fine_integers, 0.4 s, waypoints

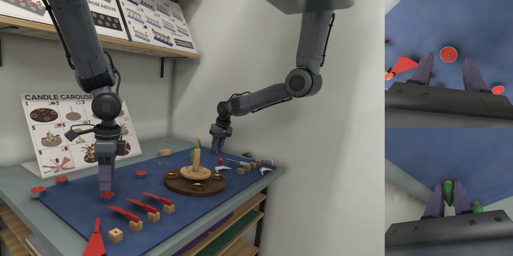R 427 -354 883, 23 -11 -97, 45 89 0, 22. L 362 283 914, 0 0 -100, 75 -66 0, 55. Base. Camera -207 644 1203, 61 -77 -19, -77 -63 7
42720,-35387,88263,6649,28059,-811,2191,36235,28259,91391,28583,12958,-1,5487,0,0,0

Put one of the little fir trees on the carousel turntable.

42193,-34354,90433,6642,28074,-919,0,36238,28263,91394,28685,12799,100,5487,33,-37,1
